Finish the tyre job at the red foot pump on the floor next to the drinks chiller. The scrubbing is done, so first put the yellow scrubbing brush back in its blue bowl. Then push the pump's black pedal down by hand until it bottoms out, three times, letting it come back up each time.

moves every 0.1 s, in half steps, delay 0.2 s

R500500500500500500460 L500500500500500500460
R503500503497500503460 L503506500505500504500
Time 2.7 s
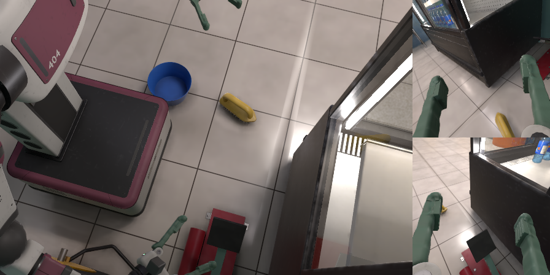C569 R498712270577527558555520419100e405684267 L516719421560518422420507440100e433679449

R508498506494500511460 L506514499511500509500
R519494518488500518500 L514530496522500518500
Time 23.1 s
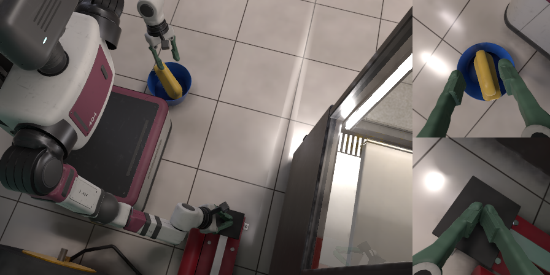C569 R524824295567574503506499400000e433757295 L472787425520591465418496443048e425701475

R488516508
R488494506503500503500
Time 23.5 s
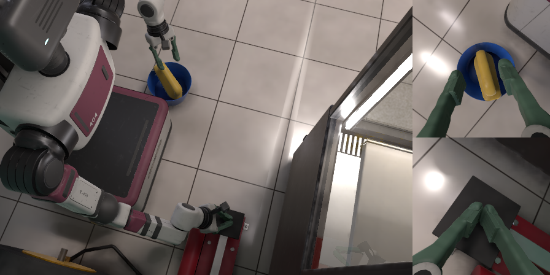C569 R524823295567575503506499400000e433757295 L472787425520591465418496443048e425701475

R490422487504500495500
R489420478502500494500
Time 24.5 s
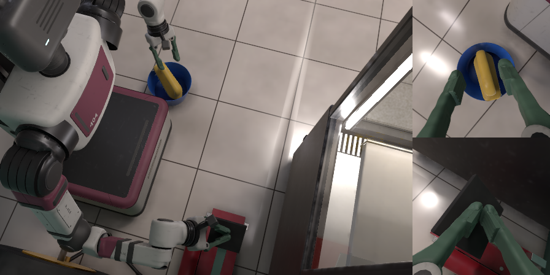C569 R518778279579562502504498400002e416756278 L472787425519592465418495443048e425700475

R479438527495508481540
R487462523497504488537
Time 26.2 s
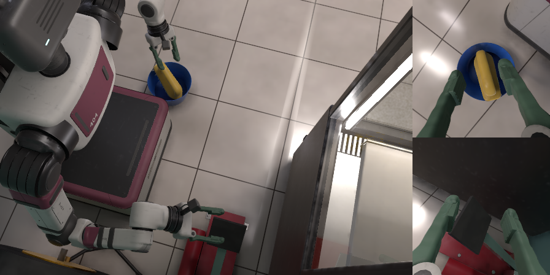C569 R513762283588547493496492400060e408757282 L473787425519592465418495443048e425700475

hold
hold
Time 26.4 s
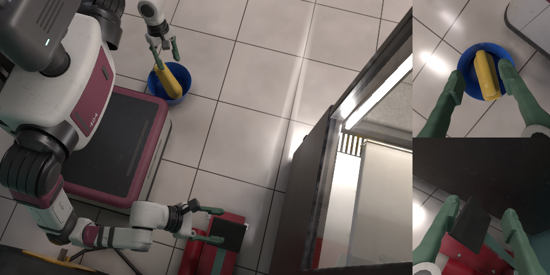C569 R513762283588547492496492400060e408757282 L472787425520592465418495443048e425700475

done
